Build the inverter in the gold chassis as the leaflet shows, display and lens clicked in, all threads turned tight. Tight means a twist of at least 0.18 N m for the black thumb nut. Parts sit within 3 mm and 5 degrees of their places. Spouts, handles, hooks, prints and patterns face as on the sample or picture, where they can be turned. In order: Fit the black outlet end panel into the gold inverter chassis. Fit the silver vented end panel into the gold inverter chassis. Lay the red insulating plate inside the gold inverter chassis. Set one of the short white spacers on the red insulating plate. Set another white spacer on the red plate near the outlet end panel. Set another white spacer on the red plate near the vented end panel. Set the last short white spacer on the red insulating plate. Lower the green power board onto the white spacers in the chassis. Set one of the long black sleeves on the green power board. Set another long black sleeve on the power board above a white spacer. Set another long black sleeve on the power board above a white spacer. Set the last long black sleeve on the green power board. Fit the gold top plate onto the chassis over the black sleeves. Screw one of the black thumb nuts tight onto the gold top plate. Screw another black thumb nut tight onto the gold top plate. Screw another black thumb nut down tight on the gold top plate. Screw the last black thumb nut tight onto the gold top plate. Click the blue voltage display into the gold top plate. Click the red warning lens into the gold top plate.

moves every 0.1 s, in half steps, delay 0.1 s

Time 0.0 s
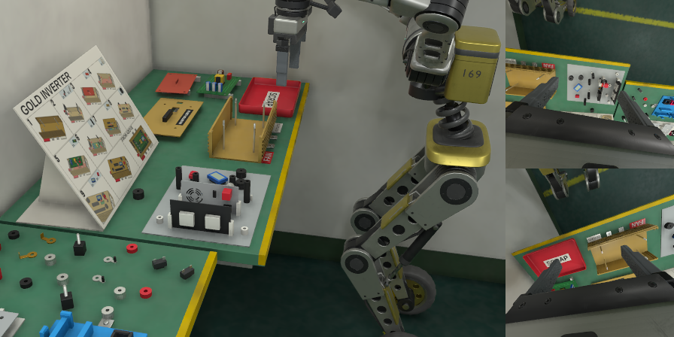C528 R536608646500600500474500404110e574565707 L524593542500600500474500403110e593550523

hold
B500500504
B500500515
B500500530
R500500498 L502500498 B500500545
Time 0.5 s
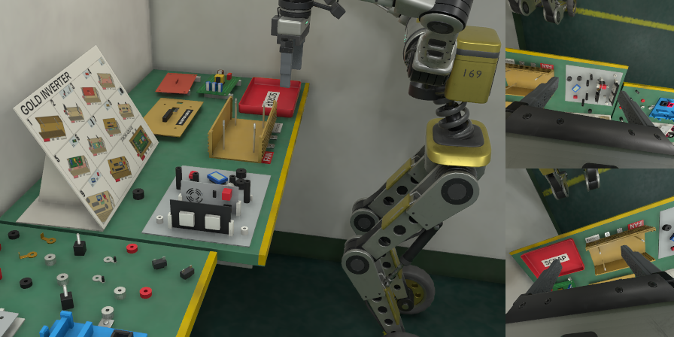C528 R536608642500600500478500402110e570565704 L528593538500600500478500402110e597550521

L502500496 B500500557
R500500498 B500500565
R500500498 B500500570
R500500498 B500500572
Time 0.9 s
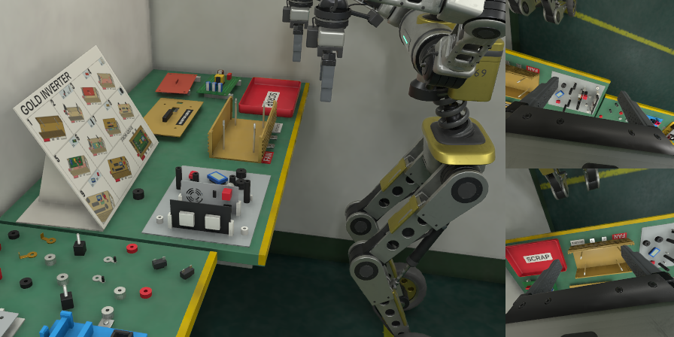C528 R535608619500600500500500400110e558565690 L551593516500600500500500400110e619550516

B500500570
B500500565
B500500556
B500500545
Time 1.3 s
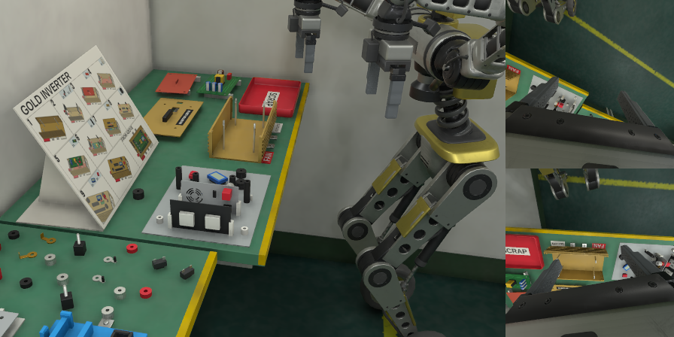C528 R539608601500600500518500402110e547565673 L574593502500600500519500402110e642550515

R499500502 B500500532
L499500502 B500500517
B504500510
R498500503 L496500502 B514500518
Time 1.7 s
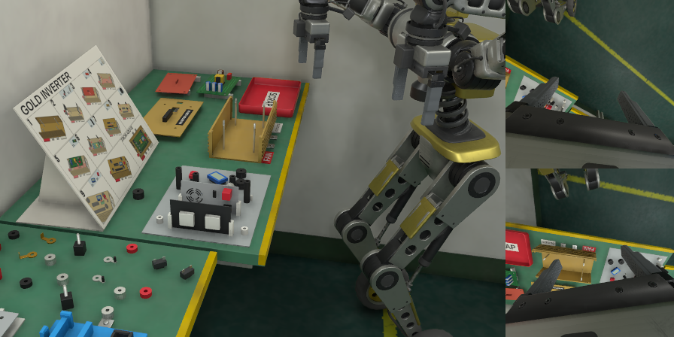C528 R540607595500600500524500403110e544565667 L580593499500600500524500403110e649550515

R497500501 L496500500 B528501535
R498502496 L498502496 B540502550
B546502559
B546502559
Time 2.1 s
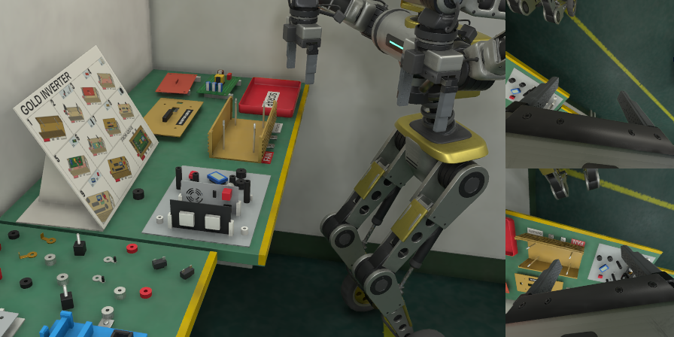C528 R531608579500600500536500407110e525565650 L583593488500600500537500407110e650550514

B539502550
B528501536
B513501517
R501498504 L500498503 B504500498
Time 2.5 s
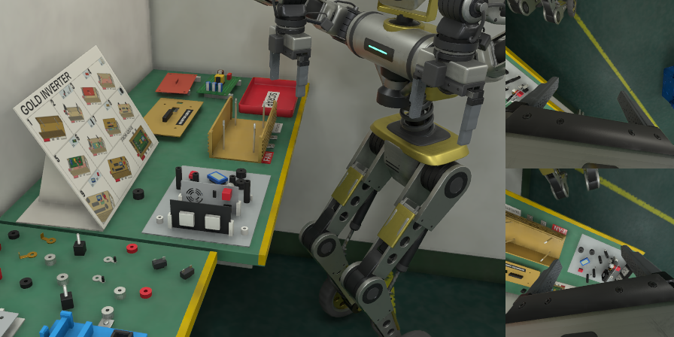C528 R525608563500600500547500412110e511565633 L587593479500600500547500412110e651550512

B505500482
B512500469
L494502500 B519499457
R497502500 B524499446
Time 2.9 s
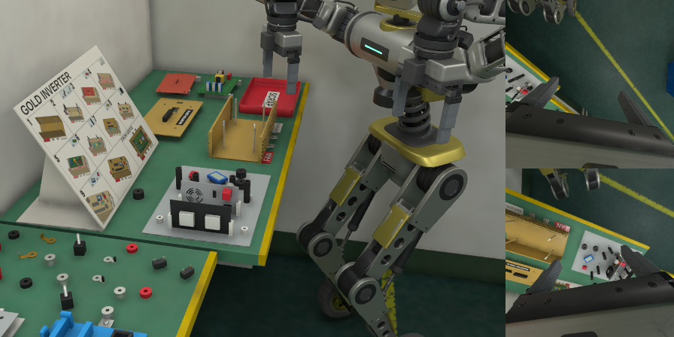C528 R517608569500600500539500408110e508565640 L571593480500600500539500408110e637550507

L496498502 B528498437
R499500502 B531498431
B532498427
R499500502 B532498426
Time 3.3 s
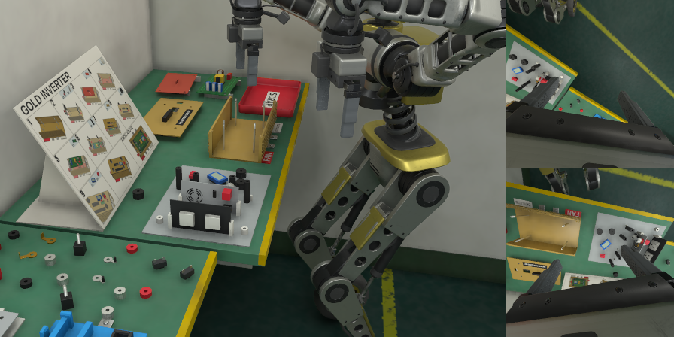C528 R496608584500600500519500402110e502565655 L531593486500600500520500402110e601550499

B532498427
B530498431
B527498438
B523499447
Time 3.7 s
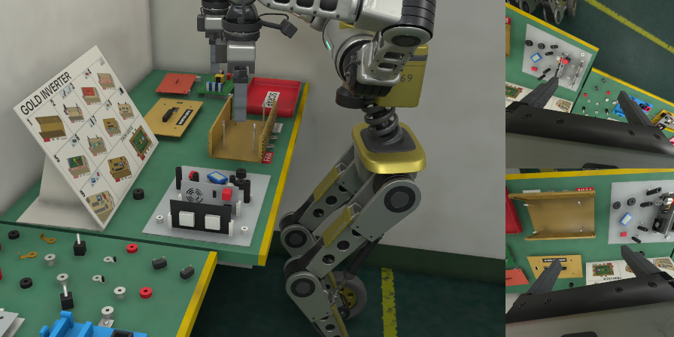C528 R478608604500600500498500400110e500565672 L492593501500600500499500400110e563550499

B519499457
L502500499 B513500470
R500500498 B507500483
R503498496 L505500497
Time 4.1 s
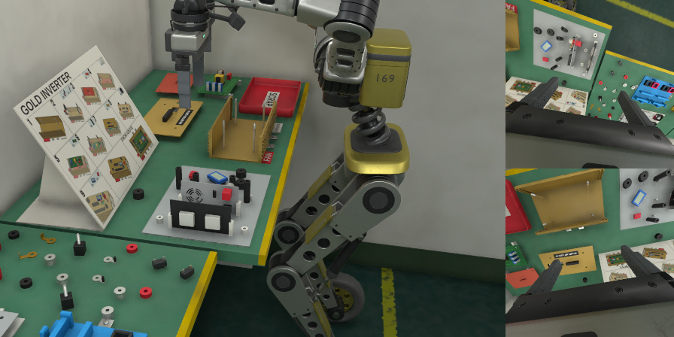C528 R472608615500600500488500401110e500565680 L475593510500600500489500401110e546550501

R503498496
hold
L500500500
hold
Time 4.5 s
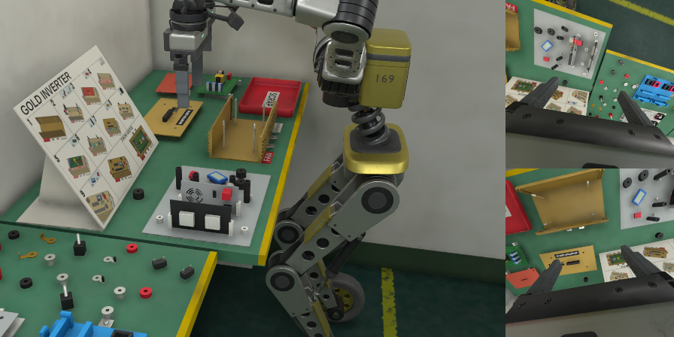C528 R472607614500600500488500401110e500565680 L476593510500600500489500401110e547550501

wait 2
R500490500e500490500 L500490500e500490500
R500476500e500476500 L500476500e500476500
R500466500e500466500 L500466500e500464500
R500466500e500466500 L500466500e500466500
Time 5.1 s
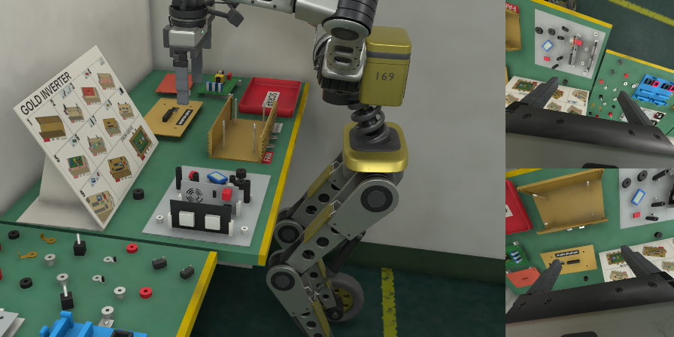C528 R472604614500600500488500401110e500560680 L476590510500600500489500401110e546546501

R500478500e500476500 L500478500e500476500
hold
hold
hold
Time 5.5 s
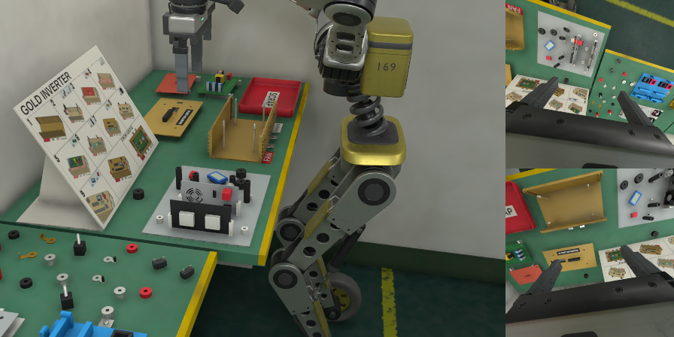C528 R472600614500600500489500401110e500557680 L476586510500600500489500401110e546543501

hold
E500501
E494515
E484543
E471577
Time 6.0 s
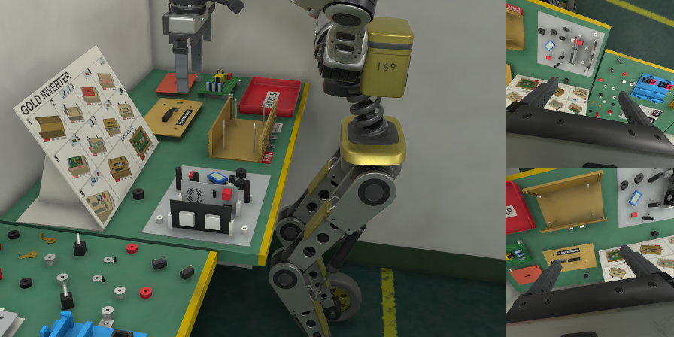C528 R472600614500600500488500401110e500557680 L476586510500600500489500401110e546543501

E460606
E454622
E454621
E461603
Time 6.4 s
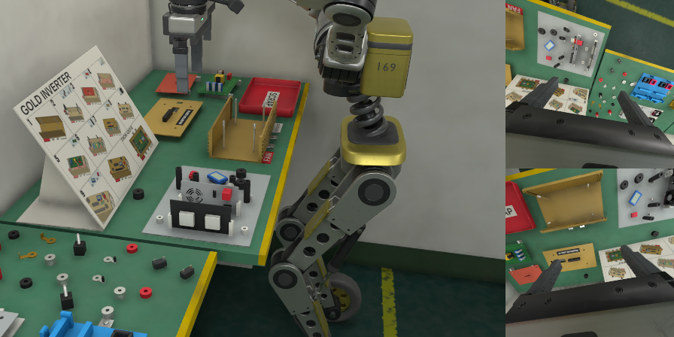C528 R472600614500600500488500401110e500557680 L476586510500600500489500401110e546543501

E473571
hold
hold
hold
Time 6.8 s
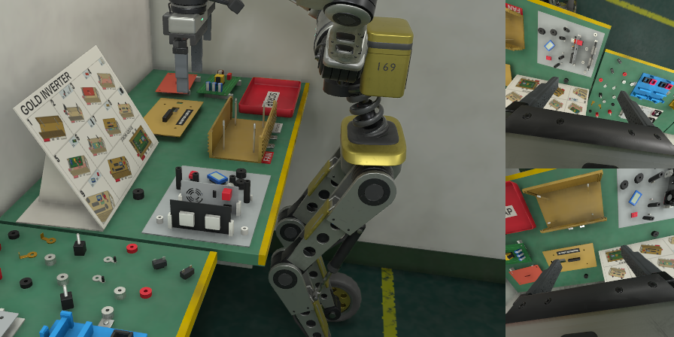C528 R472600614500600500488500401110e500557680 L476586510500600500489500401110e546543501

hold
hold
hold
R500500502500500500460 L500502500500500500460
R495506513500494500460 L500512500500500500460
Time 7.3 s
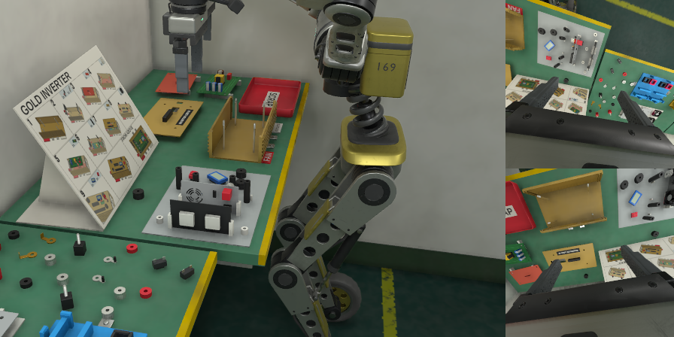C528 R472600614500600500489500401107e500557680 L476586510500600500489500401104e546543501

R491514529500488500460 L502528500500500500460
R484528554500478500460 L504556498500502500460
R477540577500468500465 L505580495500502500461
R471546594500462500500 L507598495500502500500
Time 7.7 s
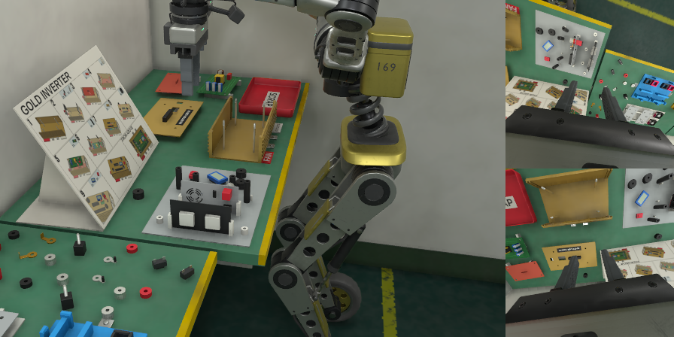C528 R469606625500600500505500400023e500562690 L477597509500600500488500401022e547548497

R470550602500458500500 L508606497e505542475
R470552604500456500500e521536574 L508608497500504500500e501538478
R470552604502456500500e524534568 L507608495e498538480
R470550604502456500500e525534561 L505610495500502500500e494538483
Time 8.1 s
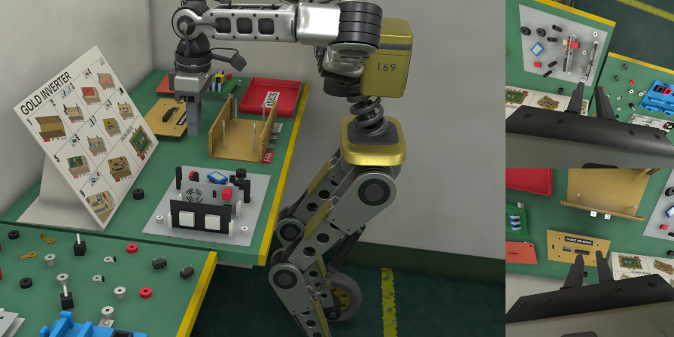C528 R463615645500600499532500405023e504570706 L478618508500600500486500401022e548557492

R470552604500456500500e529536555 L507608495500502500500e490538485
R468552604500456500500e528534549 L508600497e489532489
R468550604500456500500e527532543 L506588497500502500500
R468550602500456500500e524528535 L504564498500502500500
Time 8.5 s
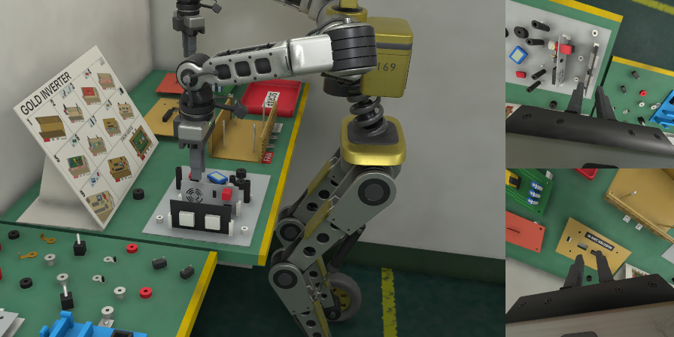C528 R456627668500600500561500421023e510578717 L479641508500600500485500401022e545565489

R470552602502456502500 L502540498
R470552604502456502500 L502518498
R470550604500456500500 L500508500
R470550604500456500500 L500502500
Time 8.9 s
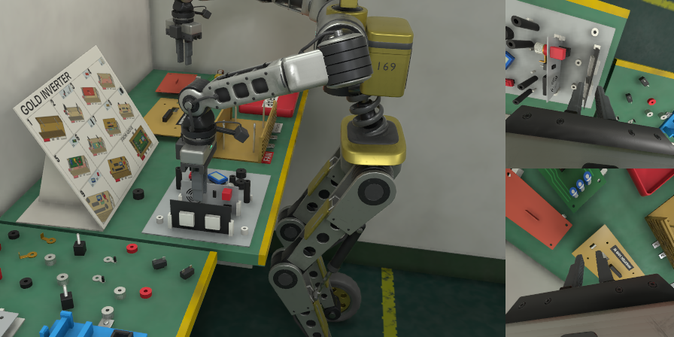C528 R449638691500600500583500445023e515584723 L480649507500600500484500401022e544567489

R468550602500456502500
R468550602500456502500
R469550598502458500500e488516485
R473546584502464500500
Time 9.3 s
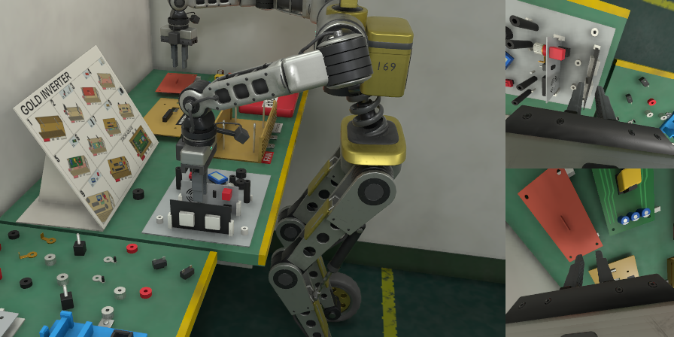C528 R443649714501600499597499474023e514590722 L480649507500600500484500401022e544567489

R479540563500472502500
R488538536500482502500
R493532513
R496520502
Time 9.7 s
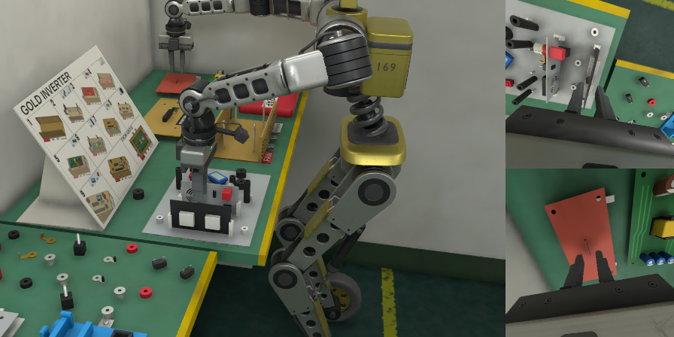C528 R440658726500600500600500492023e510594718 L480649507500600500484500401022e544567489

R498508500500498500500
hold
hold
hold
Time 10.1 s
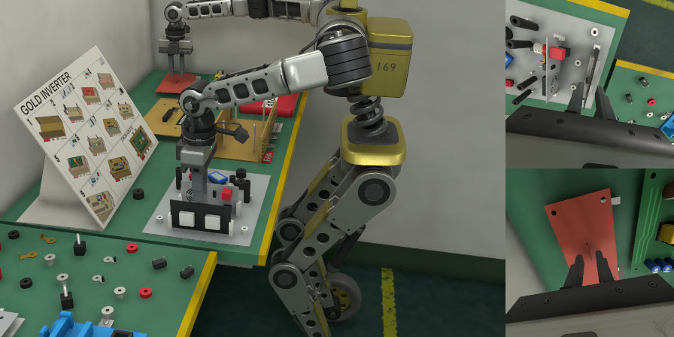C528 R439660726500600500600500493023e510595717 L480649507500600500484500401022e544567489

L500516500
L500532500
L500538500
L500534500
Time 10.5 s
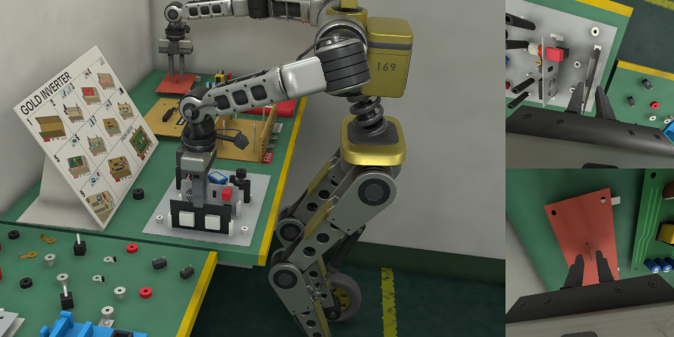C528 R439660726500600500600500493023e510595717 L480654507500600500484500401022e543571488

L500520500
L500506500
L500500500
L500500500500500500478
hold
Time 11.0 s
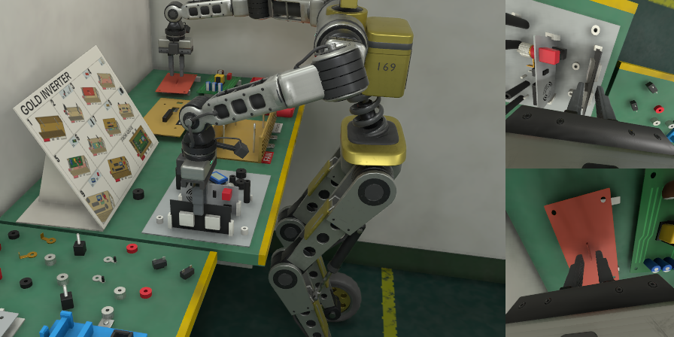C528 R439660726500600500600500493023e510595717 L480657507500600500484500401022e543572488

hold
hold
hold
hold
Le504506498
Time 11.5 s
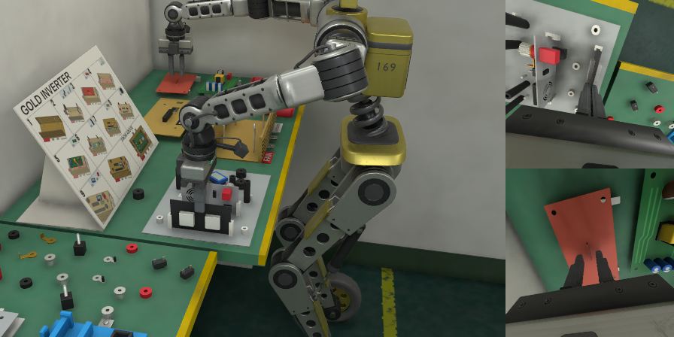C528 R439660726500600500600500493023e510595717 L480657507500600500484500401001e543572488

Le511522493
Le511530493
Le507526495
Le509526495
